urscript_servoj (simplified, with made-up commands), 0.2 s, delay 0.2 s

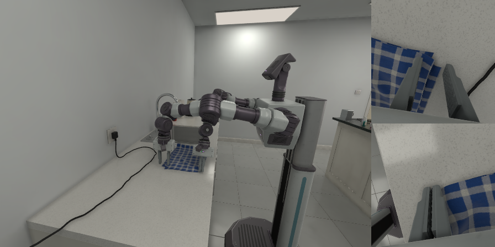R joints 107 -19 -115 78 -40 14 -74, 448 261 911, 3 38 -92, 100 1 3, 2. L joints 106 16 -130 49 -71 34 36, 652 258 937, 1 0 -100, 100 5 1, 35. Torso joints 692. Camera 367 1038 1387, 20 -94 -26, -98 -21 1
right: servoj([1.8591, -0.3393, -2.0130, 1.3681, -0.6951, 0.2495, -1.2966])
right: rq_move(250)
left: servoj([1.8455, 0.2799, -2.2661, 0.8609, -1.2468, 0.5893, 0.6363])
left: rq_move(170)
set_torso([0.692])

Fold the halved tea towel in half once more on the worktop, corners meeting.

right: servoj([1.8481, -0.3450, -2.0225, 1.3593, -0.6961, 0.2501, -1.2997])
right: rq_move(254)
left: servoj([1.7880, 0.1816, -2.3756, 0.7453, -1.2792, 0.6686, 0.5803])
